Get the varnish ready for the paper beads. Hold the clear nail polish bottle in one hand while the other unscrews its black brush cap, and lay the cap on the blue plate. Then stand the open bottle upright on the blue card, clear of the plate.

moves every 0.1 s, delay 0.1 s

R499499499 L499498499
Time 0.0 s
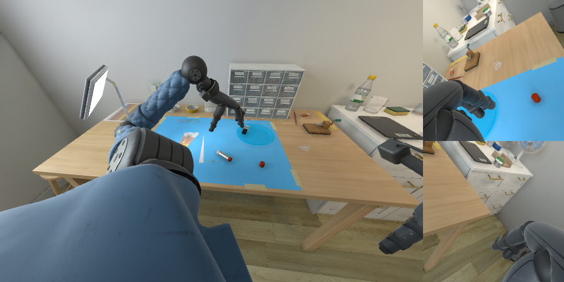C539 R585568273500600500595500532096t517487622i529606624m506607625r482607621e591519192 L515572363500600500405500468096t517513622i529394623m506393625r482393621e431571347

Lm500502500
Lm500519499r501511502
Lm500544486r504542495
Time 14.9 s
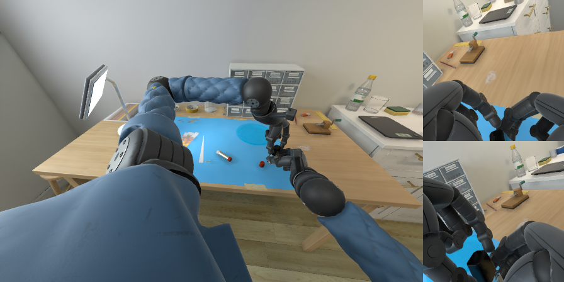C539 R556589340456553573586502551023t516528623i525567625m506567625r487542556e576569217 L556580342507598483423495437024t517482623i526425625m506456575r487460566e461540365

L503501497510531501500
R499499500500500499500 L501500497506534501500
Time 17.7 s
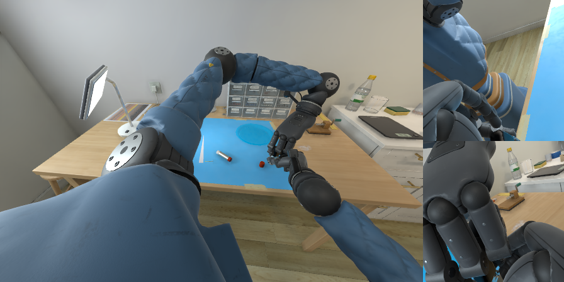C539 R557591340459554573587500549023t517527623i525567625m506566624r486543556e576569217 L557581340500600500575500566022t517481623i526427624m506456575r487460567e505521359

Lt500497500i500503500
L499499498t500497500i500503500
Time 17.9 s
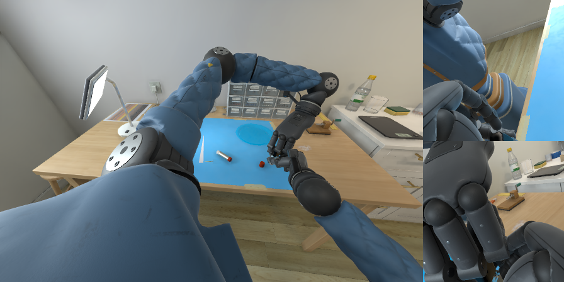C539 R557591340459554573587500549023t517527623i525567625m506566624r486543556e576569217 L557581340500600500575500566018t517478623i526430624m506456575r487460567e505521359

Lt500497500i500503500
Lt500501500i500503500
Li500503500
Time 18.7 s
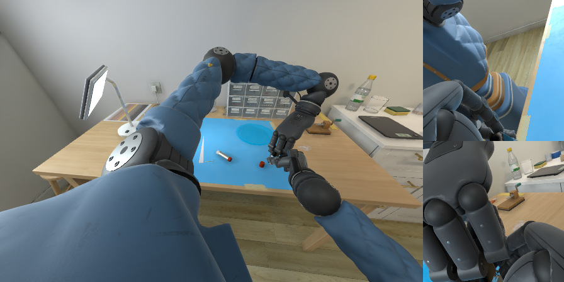C539 R557591340459554573587500549023t517527623i525567625m506566624r486543556e576569217 L557581340500600500574500568015t517478623i525437624m506456575r487460567e504521359

L500498499500483500500i500503500
L500499499500477500500i500502500
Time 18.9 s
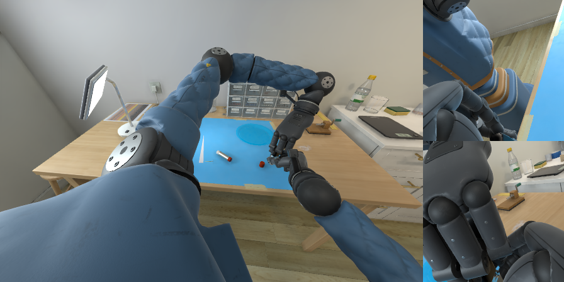C539 R557591340459554573587500549023t517527623i525567625m506566624r486543556e576569217 L557581340500600500567500574015t517479623i525438625m506456575r487460567e503521360

L500498499500470500500t501485497i499512495m500500499r500500499
L500498500501461499500t503473493i498522490m500500497r500500497
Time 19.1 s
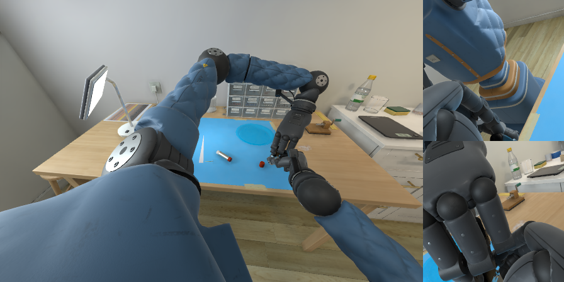C539 R557591340459554573587500549023t517527623i525567625m506566624r486543556e576569217 L557581340500600500554500584015t516479623i525439625m506456575r487460567e500522361

L500498500501454499500t503472492i498523489
L500498501500452500500t504481496i499516494m500500497r500500497
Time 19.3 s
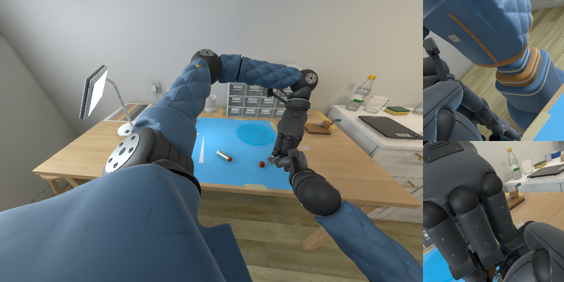C539 R557591340459554573587500549023t517528623i525567625m506566624r486543556e576569217 L557581340500600500528500596012t515477623i525440624m506456574r487460566e493523363

L500498501499452500500t506482496m500500497r500500497
L500498501500452500500t507480495i499518492m500500497r500500497
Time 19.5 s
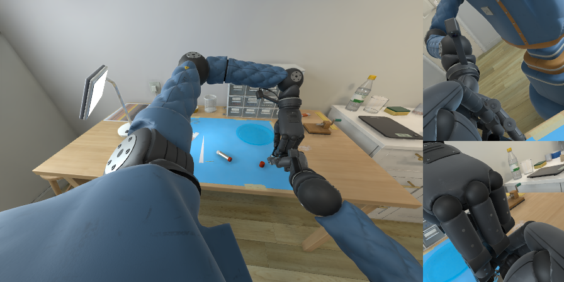C539 R558591340459554573587500549023t517528623i525568625m506566624r486543556e576569217 L557581340500600500491500600011t513475623i525440624m506456572r487460564e484525365

L499498501500453500500t506475492i498524488m500500497r500500497
L499498501500455499500t506470489i498528485m500500497r500500497
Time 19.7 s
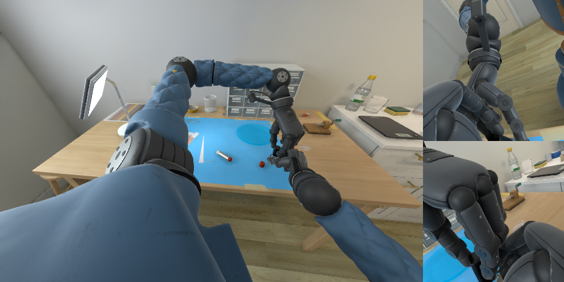C539 R557591340459554573587500549023t517528623i525568625m506566624r486543556e576569217 L558581341499600500456500590011t515475623i525440624m506456570r487460562e475528366

R500498498 L498498500500458499500t506466487i497531483m500500497
L498498500500460500500t507463485i497534480m500500497r500499498
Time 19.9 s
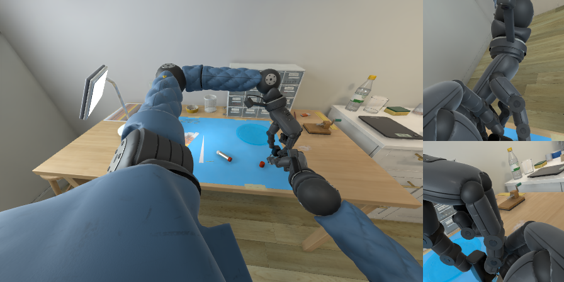C539 R557591340459554573587500549023t518528623i525568625m506566624r486543556e576569217 L558581341500600500429500570010t515475623i525440624m506456568r487460560e466533366

L498499500500460501500t508462484i497536478m500500497r500499498
L498499500500460500500m500499498
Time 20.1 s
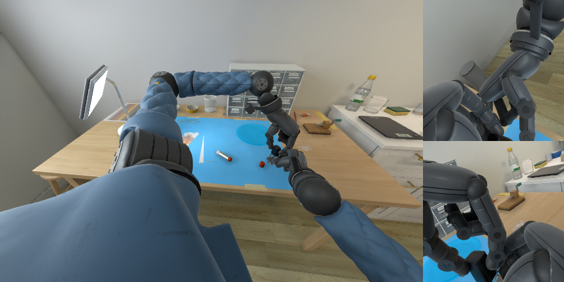C539 R557591340459554573587500549023t518527623i525567625m506566624r486543556e576569217 L557581341500600500411500545009t513474623i525440624m506456566r487460559e461538365

L498498501501460500500t510463484m500499498r500499499
L498498501501459500500
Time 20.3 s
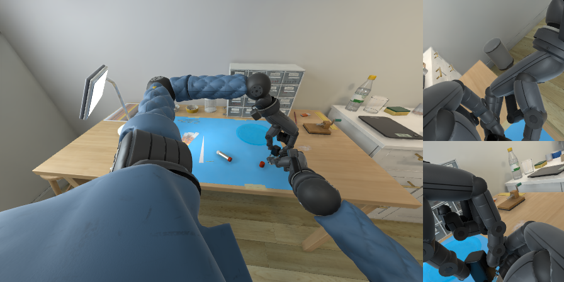C539 R557591340459554573587500549023t518527623i525567625m506566624r486543556e576569217 L557581341500600499401500517009t512473623i525440624m506456564r487459557e459541365

L498498500500458500500
R502498498500501500500 L497498499500458500500t512464484r500499499
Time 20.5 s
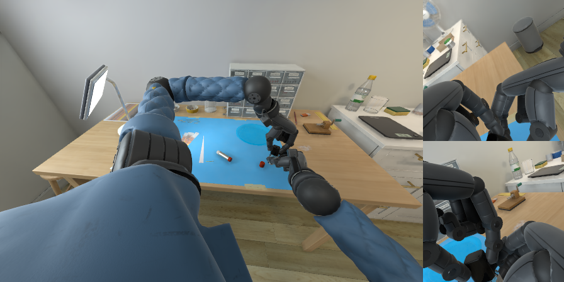C539 R557591340459554573587500549023t518527624i525567625m506566624r486543556e576569217 L557581342500600500401500486009t512473622i525440624m506455564r487458557e459540365

L497498499500457500500e530466500
L497499499500456500500
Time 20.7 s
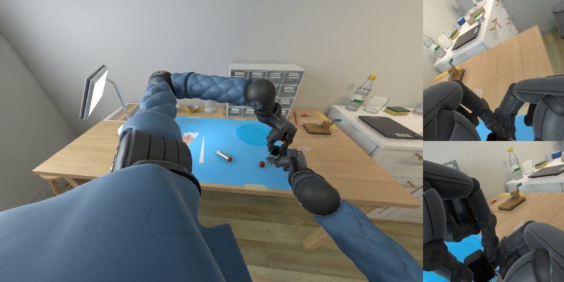C539 R557590340459554573587500549023t517527624i525567624m506566624r486543556e576569217 L557581342500600500410500456009t512473622i525440624m506455563r487458557e463535365

L498499498500455500500
L498498498501453500500
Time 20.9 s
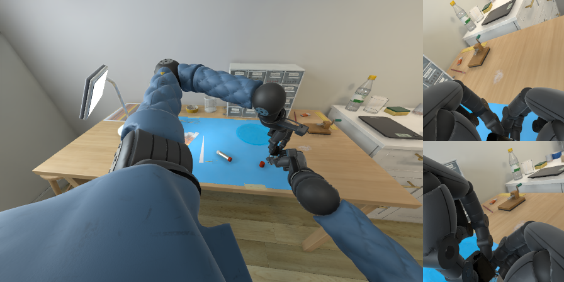C539 R557590340459554573587500549023t516527624i525566624m506566624r486543556e576569218 L556581342500600499429500429009t513473622i525440624m506455563r486457556e471527365

L498498497501453501500
L498498497500458500500t512464484i497537477e545479485
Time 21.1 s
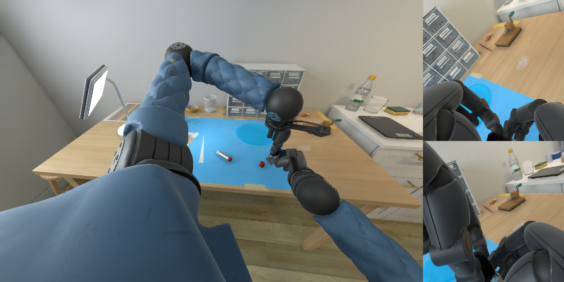C539 R557590340459554573587500549023t516526624i525566624m506566624r486543556e576569218 L556581342500600500458500409009t513473622i525440624m506455563r486457556e481517362

R502499498 L497498498500464500500
Rt509541481i498480493m500480491 L497499498500473500500
